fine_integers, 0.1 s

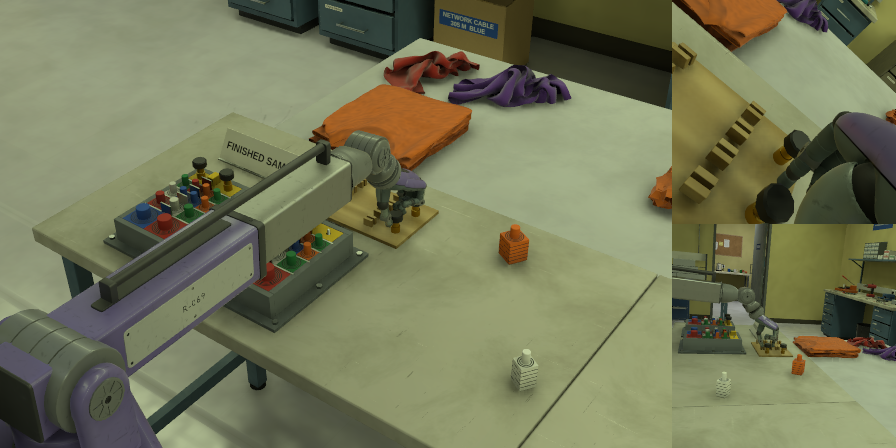R 781 353 48, 0 0 -100, 93 37 0, 14, tips 15 25 122, 15 72 123, 7 36 87, -9 31 79, -18 32 70. Base. Camera -58 -935 1115, 39 72 -58, 87 -50 -3
78116,35307,4844,-17618,-25990,31,1448,1511,2466,12212,1530,7185,12289,651,3643,8706,-915,3139,7855,-1798,3198,6987,0,0,0

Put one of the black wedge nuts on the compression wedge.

78114,35307,4845,-17618,-25991,33,940,1512,2901,12211,1530,6846,12288,649,3643,8714,-922,3122,7773,-1771,3212,7057,5,1,-1
